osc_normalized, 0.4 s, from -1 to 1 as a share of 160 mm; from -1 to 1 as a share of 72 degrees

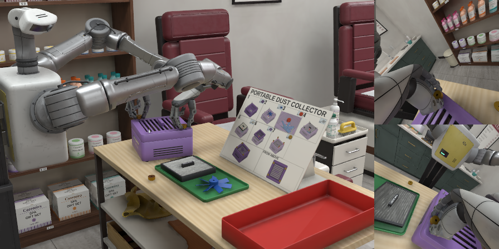R 616 -30 134, 0 -1 -100, -97 25 0, 19, tips 15 32 135, 26 67 136, 7 69 136, -10 44 71. L 529 182 134, 0 0 -100, 75 -66 0, 17, tips 16 -35 134, 26 -67 135, 6 -68 135, -11 -46 60. Base. Camera -277 -1427 669, 52 80 -31, 84 -55 -1

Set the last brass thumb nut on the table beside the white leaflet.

[0.002, -0.003, 0.002, 0.001, 0.005, 0.023, 0.94, 0.008, 0.052, -0.014, -0.003, -0.025, -0.003, -0.003, -0.035, -0.008, 0.000, 0.000, -0.026, -0.001, 0.000, 0.028, 0.002, -0.002, -0.021, 0.95, -0.006, 0.025, 0.012, -0.003, -0.012, 0.007, -0.001, -0.014, 0.008, 0.000, 0.000, 0.000, 0.000, 0.000, 0.000]
